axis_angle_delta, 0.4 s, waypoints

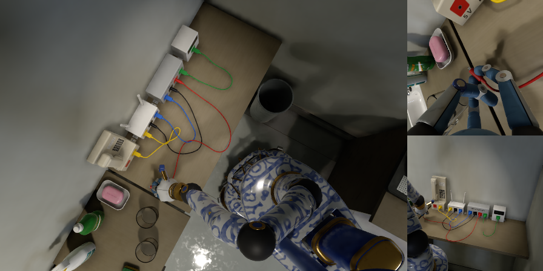R 416 398 53, 44 44 -78, -56 -55 -63, 18, tips 0 29 102, 11 0 145, -11 2 146. Base. Camera 332 203 1360, 9 -7 -99, -64 -77 -1

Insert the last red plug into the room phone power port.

position: 6.6 -0.1 -0.2; rotation: -0.02 -0.01 -1.00 22.7; gripper: 0.3; thumb: 0.0 0.0 0.0; index: -1.6 -0.1 -0.7; middle: 1.6 -0.3 -0.8
base: 0.0 0.0 0.0
